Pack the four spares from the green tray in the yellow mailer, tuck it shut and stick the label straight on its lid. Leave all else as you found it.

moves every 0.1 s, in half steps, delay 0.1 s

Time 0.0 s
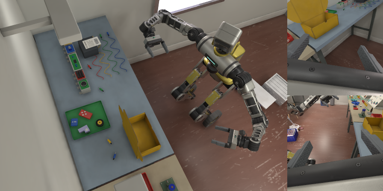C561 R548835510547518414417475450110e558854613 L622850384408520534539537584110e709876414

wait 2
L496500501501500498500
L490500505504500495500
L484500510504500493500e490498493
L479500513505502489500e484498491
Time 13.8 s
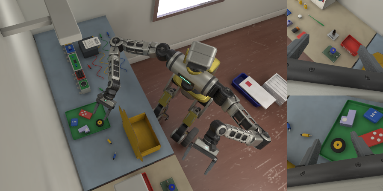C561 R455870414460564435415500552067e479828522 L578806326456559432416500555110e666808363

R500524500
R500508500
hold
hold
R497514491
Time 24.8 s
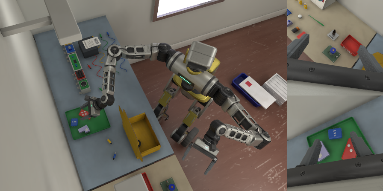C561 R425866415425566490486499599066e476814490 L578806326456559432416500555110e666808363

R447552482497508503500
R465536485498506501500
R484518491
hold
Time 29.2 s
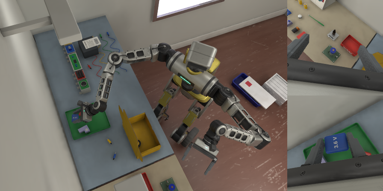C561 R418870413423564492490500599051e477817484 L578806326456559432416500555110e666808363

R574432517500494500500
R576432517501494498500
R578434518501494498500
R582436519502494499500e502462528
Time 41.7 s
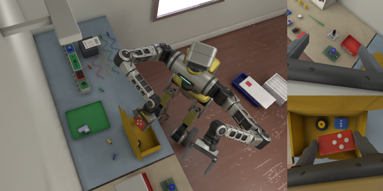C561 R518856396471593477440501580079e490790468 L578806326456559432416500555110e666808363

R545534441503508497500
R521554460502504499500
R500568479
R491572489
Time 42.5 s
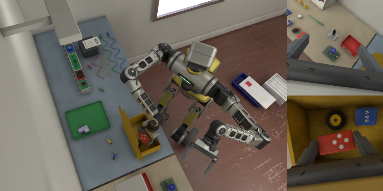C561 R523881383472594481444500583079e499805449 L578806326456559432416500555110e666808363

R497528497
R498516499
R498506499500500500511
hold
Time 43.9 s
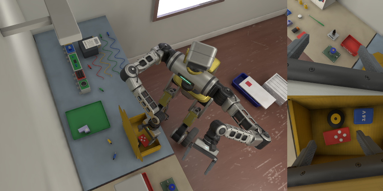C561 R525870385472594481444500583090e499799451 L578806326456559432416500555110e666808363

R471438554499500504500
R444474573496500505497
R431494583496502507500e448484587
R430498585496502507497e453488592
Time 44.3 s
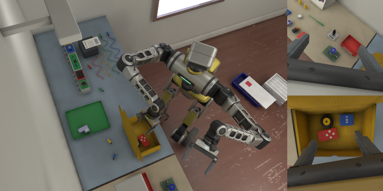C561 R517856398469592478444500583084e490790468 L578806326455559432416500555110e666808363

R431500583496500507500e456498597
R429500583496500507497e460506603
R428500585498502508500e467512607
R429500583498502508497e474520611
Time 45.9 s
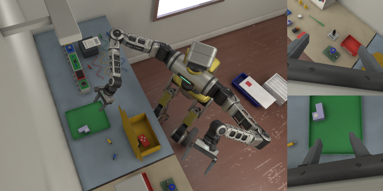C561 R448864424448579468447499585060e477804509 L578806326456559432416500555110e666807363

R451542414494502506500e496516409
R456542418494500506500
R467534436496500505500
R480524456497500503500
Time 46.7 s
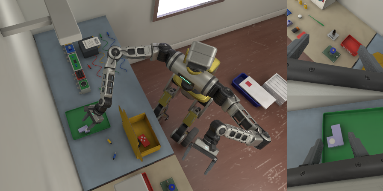C561 R435875403443575465447500585057e477809489 L578806326456559432416500555110e666808363

R497514497500500500497
R492526493500500500497
R490530491
R492524491
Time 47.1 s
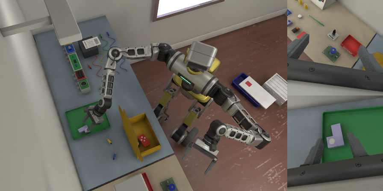C561 R434879402443575465447500585054e477812487 L578806326456559432416500555110e666808363

R495514496499500502500
R498504499
hold
hold
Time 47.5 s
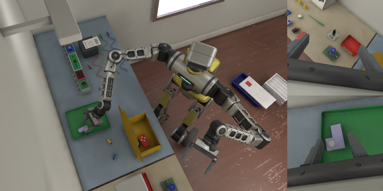C561 R433881401443574465447500585054e477813486 L578806326456559432416500555110e666808363

R500500500
R500504500
R500510500
R500512500
R498512499
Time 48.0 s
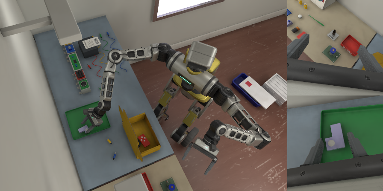C561 R433882401443574465447500585054e477814486 L578806326456559432416500555110e666808363

R498512499
R500512500
R499512502
R499510502499502498500
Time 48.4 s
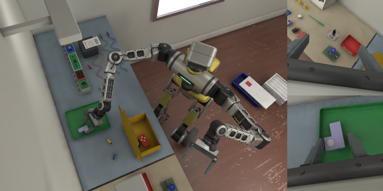C561 R433885401443574465447500585054e477815485 L578806326456559432416500555110e666808363

R500506500
R500502500500500500500
hold
hold
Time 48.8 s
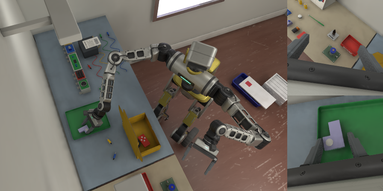C561 R433886401443574465448500585054e477816485 L578806326456559432416500555110e666808363

R500500500500500500497
hold
R500500500500500500497
hold
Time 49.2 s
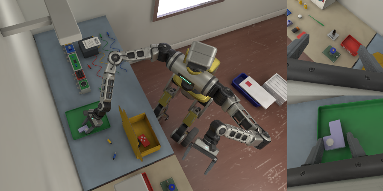C561 R433886401443574465448500585049e477816485 L578806326456559432416500555110e666808363

R500500500500500500497
hold
R500500500500500500497
hold
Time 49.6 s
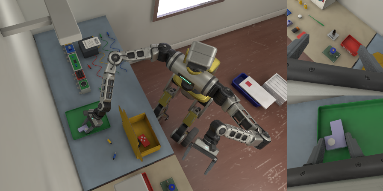C561 R433886401443574465448500585046e477816485 L578806326456559432416500555110e666808363

R500500500500500500497
hold
R500492500500500500497
R501480498e501484498
R501466498500500500497
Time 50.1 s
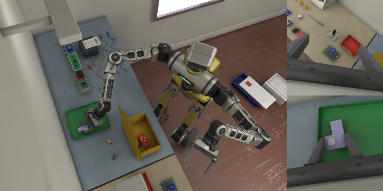C561 R433885401443574465448500585043e477816485 L578806326456559432416500555110e666808363

R503458497
R502458499
R501466498500498500500
R501480498
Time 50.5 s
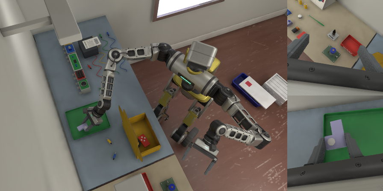C561 R433877401443574465448500585043e477811486 L578806326456559432416500555110e666807363

R501492498
hold
hold
hold
R512484508
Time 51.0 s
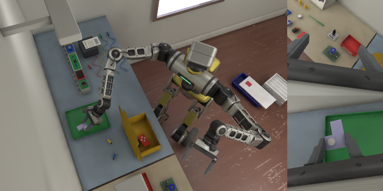C561 R433875400443574464447500585043e477810487 L578806326456559432416500555110e666807363

R526464516502500499500
R541442523502502499500
R552430528e503454539
R559422533501502496500
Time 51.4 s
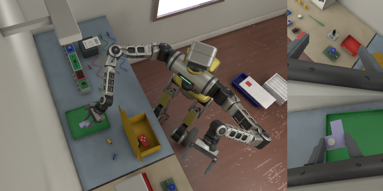C561 R439868403444575465448500585043e477806491 L578806326456559432416500555110e666807363

R563420534
R565422534503502497500
R569426536503502497500
R572428532503504497500
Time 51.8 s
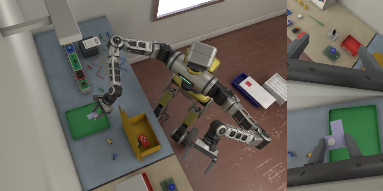C561 R452851410445576467448500586043e478797500 L578806326456559432416500555110e666808363

R574430531502504494500e515458519
R579434530502504494500e517458514
R582438531503504497500
R590446528504506495500
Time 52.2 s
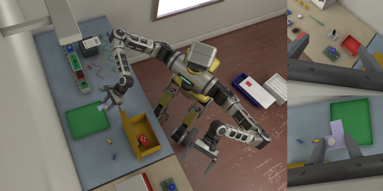C561 R471834418446578469451501587043e482787505 L578806326456559432416500555110e666808363

R594456520504506495500
R601472512504506493500
R605490505504508493500
R601516491505508491500e530462436
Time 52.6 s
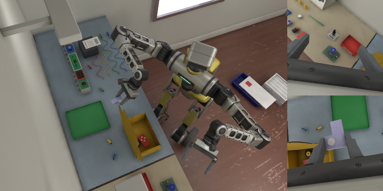C561 R489826421448581473454501589043e485781501 L578806326456559432416500555110e666808363

R595538477505506491500
R580558464505504491500
R566572455505502489500
R553580451505502489500
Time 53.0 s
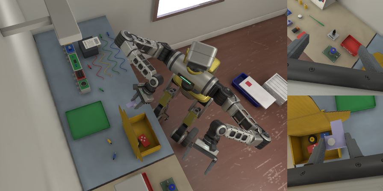C561 R510835416452585478459500591043e492777480 L578806326456559432416500555110e666808363

R543584448505502491500
R533586454504500493500
R524586463502498494500
R515582479e508536459
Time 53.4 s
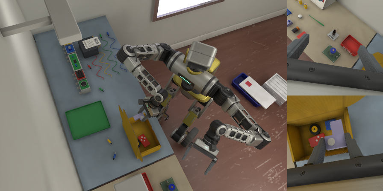C561 R518851406457588482460499592043e495783467 L578806326456559432416500555110e666808363

R507578492e505532470
R501576498
R500574500
R500568500
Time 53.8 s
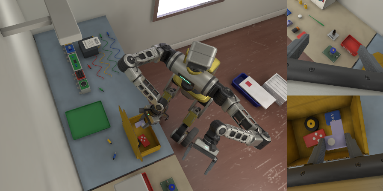C561 R520869403458589482459499591043e496791459 L578806326456559432416500555110e666808363

R500558500
R500544500
R499532502
R500516500
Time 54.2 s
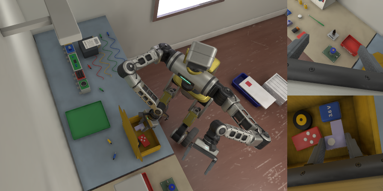C561 R520883403458589482459499591043e495800455 L578806326456559432416500555110e666808363

R500504500500500500511
hold
hold
R500500500
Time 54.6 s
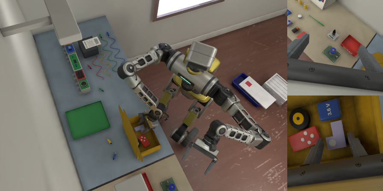C561 R520884403458589482459499591054e495800454 L578806326456559432416500555110e666808363

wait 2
R500480500 L490504499501508498496
R500456500e500470513 L480510498501516496489
R500432500e500456521 L468514494504522493500
R500414500501500498500e498450529 L460518494505528491493
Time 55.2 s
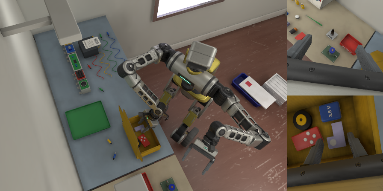C561 R520878403458589482459500591054e495794457 L575808326452560436421501561099e665808362

R498404501e498448533 L456520495505534491500
R497402503498496499497 L456522495505536491492
R496408507495484503500 L456520495503534490500
R492418512494474506500 L456520495503534490493
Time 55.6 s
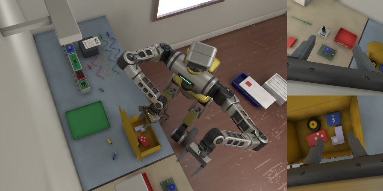C561 R520857404459589479457501590051e494784466 L566812324442566452439504579084e660808360

R491432514494468506500 L456520495505534491500
R491444514494466506497 L458520493505534491493
R491452514492466506500 L457520495505534491500
R491454514492468506500 L457520495505534491492
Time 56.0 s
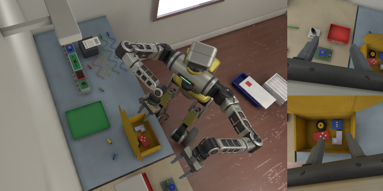C561 R518844407461586467439502579048e491780476 L557816323438571468458505591070e654809358

R488458513492468506500 L457522495503536490500
R483462509492468506497 L458522493503536490493
R481468509492466506500e480510565 L460520494503534490500
R479472508494466506500 L460520494503532490493
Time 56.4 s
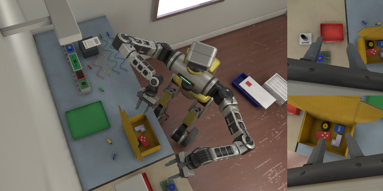C561 R516835409467582453421503561045e487781489 L548820322437577487484504599055e643809355

R475476505494468506500 L462520495505532491500
R472482504492468506500 L464518495504530493497
R472486504492468506500 L472514496502524494500
R474488503494470505500 L482508499501516496500
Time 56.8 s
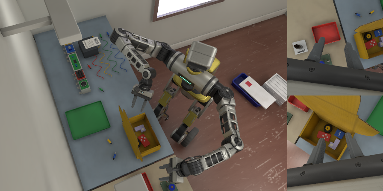C561 R510829411477578441408502540045e483786503 L540825321441581504508501600045e628808354

R479492500495478503500 L492504498501508498500
R484496499495486503500
R492498500497492503500
hold
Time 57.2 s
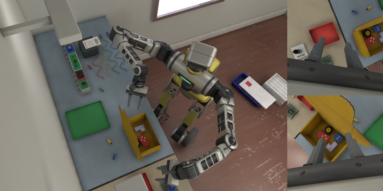C561 R506827411485574435403501523045e481792511 L537826321443582510516500599045e623808355

hold
B499500499
B492500489
B482500472
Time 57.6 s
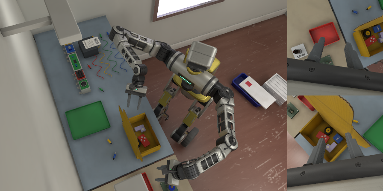C561 R505828413485574435403500523045e482792513 L536826322443582510517500599045e622808356

R501498504 L498498506 B471501455
R500498506 B465502446
B466502447
B473501458
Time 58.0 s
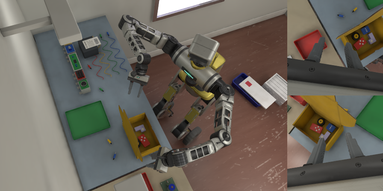C561 R507827438475574437407500537045e498792540 L524826344445582518532500595045e614808363

B485500476
hold
R498502493 L502502494
R499502496
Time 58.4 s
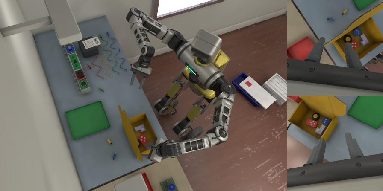C561 R508827444472574439409500541045e504792548 L521826350446582520535500594045e612808366

hold
hold
hold
hold
hold
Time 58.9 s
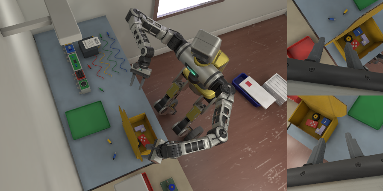C561 R508827444473574439409500541045e504792547 L521826349446582520535500594045e612808365

R489504488502500499500 L494516494
R477506474504498499500 L487532488
R463510457505498497500 L484538485500502500500
R454512446507498498500 L488530486
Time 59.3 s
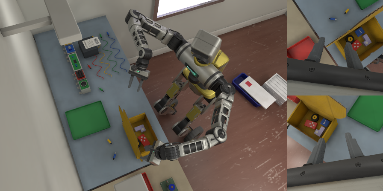C561 R505828440473575440408500540045e503792544 L520830347446582521536500593045e611809366

R447516440507496496500 L492516491
R446516437507496496500
R447514440507496498500e496498438 L500502500
R454512446507496498500
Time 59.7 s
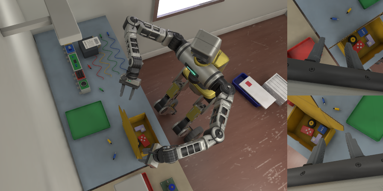C561 R493832427477580444407500538045e500793531 L518833346446582521536500593045e609810366

R464508460504498499500 L500500500
R475506473502500499500
R487502488
hold
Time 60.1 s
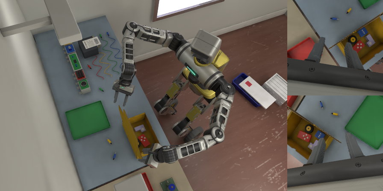C561 R486834419480582447407501536045e500793521 L518833346446582521536500593045e609811366

hold
R503512497499500502500 L499510504
R504524493 L498524508501500498500
R505534491 L498536508
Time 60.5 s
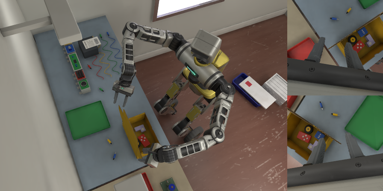C561 R486836418479582446407500536045e499794520 L518836347447582521536500593045e609812366

R505536491 L495538509
R505534491 L495536509
R502530492500500500488 L496528507500500500491
R502518494 L499516504
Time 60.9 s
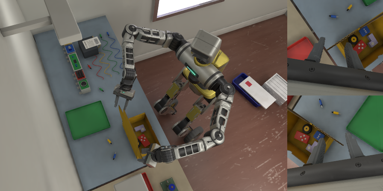C561 R487843417479582446407500537040e499797518 L517843349447582521536500593036e610816365

R502504499502500501484 L501504502500500500490
R508500507504506499500 L513500504498492499500
R519502512507514496490 L525502508498484499490
R527504515509520497490 L529504513498482499490
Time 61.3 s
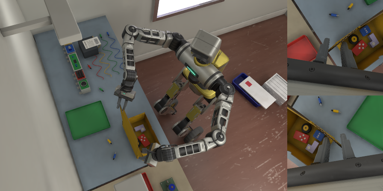C561 R489844417478583449408500539017e499796518 L519844350446582518533500594018e612816365

R527506515509522499493 L531506514498480499495
R533506510509520499500 L530506520498480501500
R534504504509520499500 L526504525499482504500
R529504501506518500497 L520504523499484502500
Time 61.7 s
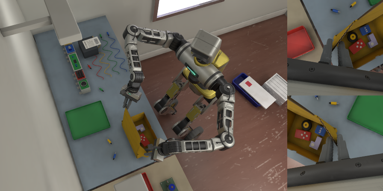C561 R497845419472587459415498553010e501792513 L526845354443582508518502598013e626817361

R525504495504514501495 L513504525499486502500
R521504494504512501500 L507504525499488502500
R514504496502510499500e510486480 L505504518499490502500
R509502497 L501502511499496502500
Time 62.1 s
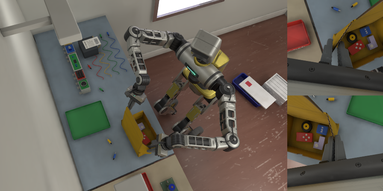C561 R500846418468587464420496560003e502790509 L528846359441581503509503600013e630817361

hold
hold
R508502494498516499500 L501502511501484502500
R518502489496532501500 L500502519503468505500
